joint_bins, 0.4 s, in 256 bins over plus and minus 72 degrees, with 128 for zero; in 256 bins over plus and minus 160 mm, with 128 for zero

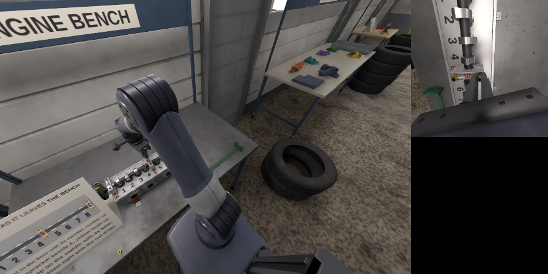R joints -10 39 85 0 56 -95, 521 78 176, 0 0 -100, 97 25 0, 9. Torso joints 574. Base. Head -40 48. Camera 1 103 778, 51 -43 -74, -65 -76 0

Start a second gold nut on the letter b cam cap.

128 129 128 128 127 150 0 128 128 128 128 128 128
